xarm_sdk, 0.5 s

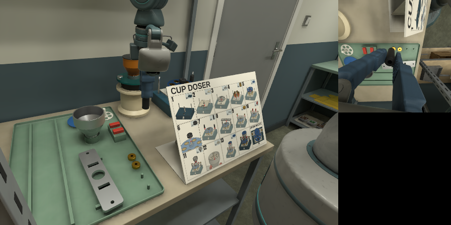R 448 322 247, -1 1 -100, -95 31 1, 21. Base. Camera -3 557 483, 70 -50 -50, -54 -84 8
arm.set_servo_cartesian([447.8, 322.0, 246.6, 179.3, 0.2, -108.2])
arm.set_gripper_position(195)
base.move(0.0, 0.0, 0.0)

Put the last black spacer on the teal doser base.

arm.set_servo_cartesian([559.3, 237.4, 264.6, 179.7, -0.3, -95.5])
arm.set_gripper_position(0)
base.move(0.0, -0.1, 0.0)
